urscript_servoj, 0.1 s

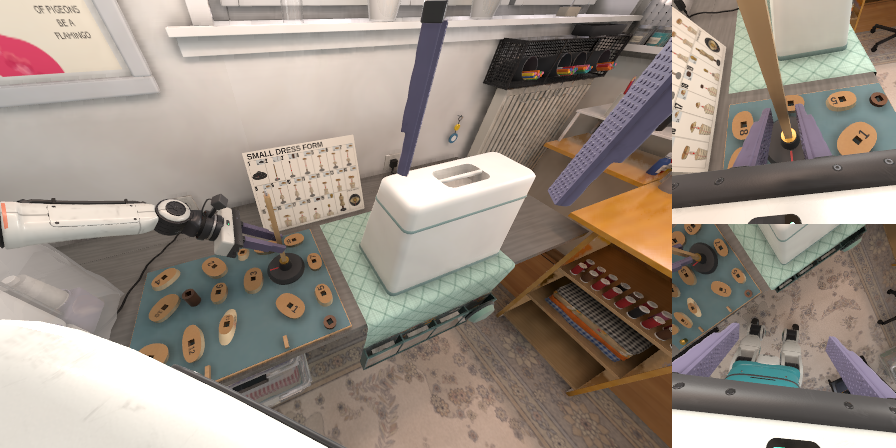R joints 140 15 -101 85 -42 98 -112, 370 -36 516, 0 0 -100, 0 -100 0, 128. L joints 82 83 -115 101 142 -24 -76, 480 328 144, 51 -57 -65, -75 -66 0, 34. Torso joints 390. Base. Camera 146 29 632, 67 25 -70, 35 -94 0
servoj([2.4476, 0.2664, -1.7639, 1.4748, -0.7388, 1.7176, -1.9557]) # right
rq_move(0) # right
servoj([1.4395, 1.4501, -2.0015, 1.7703, 2.4757, -0.4166, -1.3351]) # left
rq_move(187) # left
set_torso([0.390])
set_base([0.000, 0.000, 0.0000])

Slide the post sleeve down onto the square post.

servoj([1.4451, 1.4905, -1.9907, 1.7797, 2.4715, -0.4566, -1.3492]) # left
set_base([0.000, 0.000, 0.0002])
